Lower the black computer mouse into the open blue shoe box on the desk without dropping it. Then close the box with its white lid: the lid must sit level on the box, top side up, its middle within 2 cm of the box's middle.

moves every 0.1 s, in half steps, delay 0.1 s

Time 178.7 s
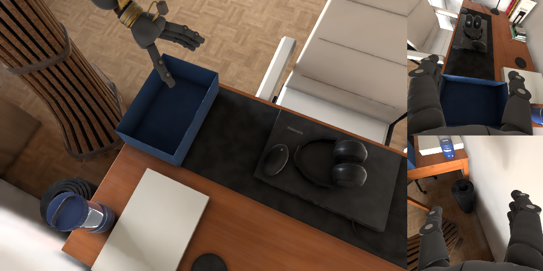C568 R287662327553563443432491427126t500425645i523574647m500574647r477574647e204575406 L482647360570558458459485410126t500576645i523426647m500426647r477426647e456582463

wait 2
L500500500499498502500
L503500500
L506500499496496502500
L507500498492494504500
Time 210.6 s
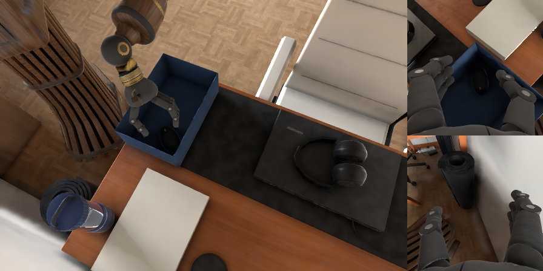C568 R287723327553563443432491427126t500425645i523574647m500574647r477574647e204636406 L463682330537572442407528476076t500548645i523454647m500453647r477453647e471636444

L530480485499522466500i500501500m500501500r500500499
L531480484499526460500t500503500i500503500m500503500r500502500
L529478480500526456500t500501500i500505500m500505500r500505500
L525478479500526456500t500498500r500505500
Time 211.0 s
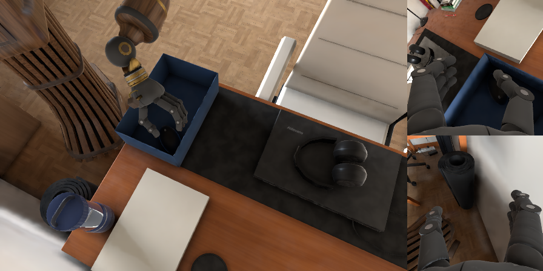C568 R287723327553563443432491427126t500425645i523574647m500574647r477574647e204636406 L469678327544562435415551490071t500546645i523457647m500457647r477456647e473631444

L522478476498528458500t500495500r500504500
L520478475500530456500
L519480474500530456500i500502500m500502500r500502500
L517482470498530458500t500491499i500506499m500506499r500506499
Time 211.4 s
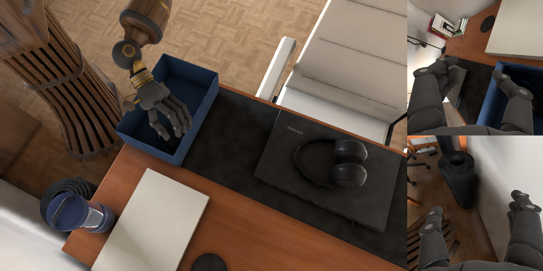C568 R287723327553563443432491427126t500425645i523574647m500574647r477574647e204636406 L474672321547546425436577507064t500543645i523461647m500461647r477461647e473630445

L515482469498530458500t500497500i500502500m500502500r500502500
L515484469498530458500t500501500i500498500m500499500r500499500
L515488469497530459500t500503500i500497500m500497500
L518490465497532459500t500502500
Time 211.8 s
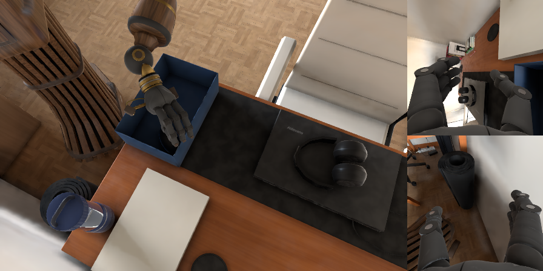C568 R287723327553563443432491427126t500425645i523574647m500574647r477574647e204636406 L477669314541531414467593518059t500539645i523462647m500463647r477463647e472632445

L519492464497532459500
L519494464496532461500
L520496465495534462500
L524500468496534461500
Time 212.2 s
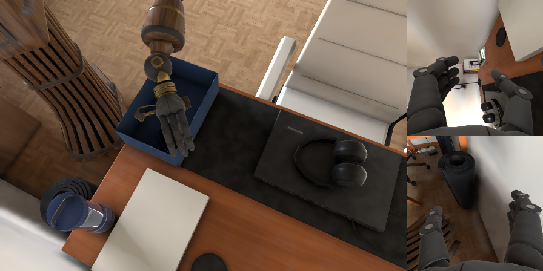C568 R287723327553563443432491427126t500425645i523574647m500574647r477574647e204636406 L481667306526518405503598520061t500540645i523461646m500461646r477462647e469638445

L525502469496534461500
L525502472495534462500
L524504473493534461500
L523506475493534461500
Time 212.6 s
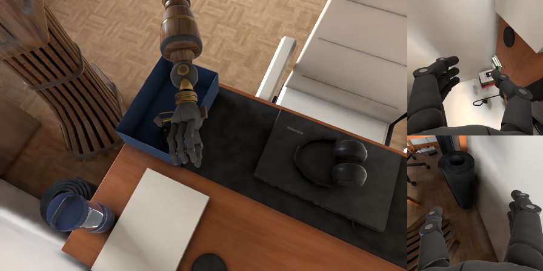C568 R287723327553563443432491427126t500425645i523574647m500574647r477574647e204636406 L486667299505510401536593511061t500540645i523461646m500461646r477462647e466647441

L523508478493532461500
L522510479491532460500
L519510479493530458500
L519510479496528458500
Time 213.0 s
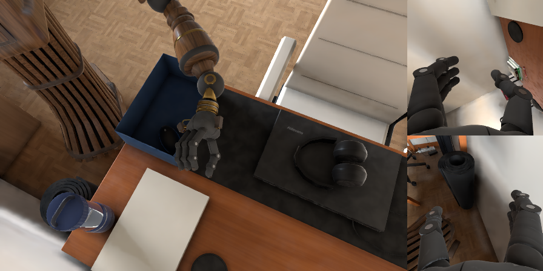C568 R287723327553563443432491427126t500425645i523574647m500574647r477574647e204636406 L491669294483506402564577493061t500540645i523461646m500461646r477462647e463657429

L519512479497528456500
L518514478498526455500
L515514479500526456500
L512512479501526454500
